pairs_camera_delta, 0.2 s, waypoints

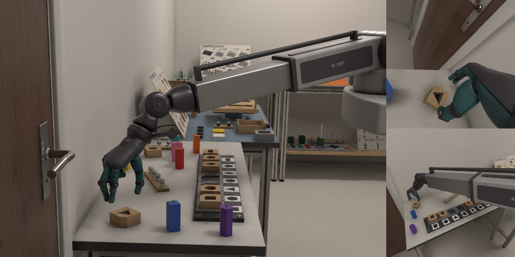R -170 158 1237, -2 98 22, -71 14 -69, 69, tips 15 5 123, 24 89 123, 6 89 123, -8 31 78, -18 32 70. Base. Camera 504, 2 -98 -22

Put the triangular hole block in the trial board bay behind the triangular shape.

position x=+2 y=+32 z=+6 rotation rx=-0.1 ry=+0.5 rz=+0.2 grip=+1 thumb thumb_x=+0 thumb_y=+0 thumb_z=+0 index index_x=+0 index_y=+0 index_z=+0 middle middle_x=+0 middle_y=+0 middle_z=+0 ring ring_x=+0 ring_y=+0 ring_z=-1 little little_x=+0 little_y=+0 little_z=+1 | base forward=+0 left=+0 turn_left=+0.0
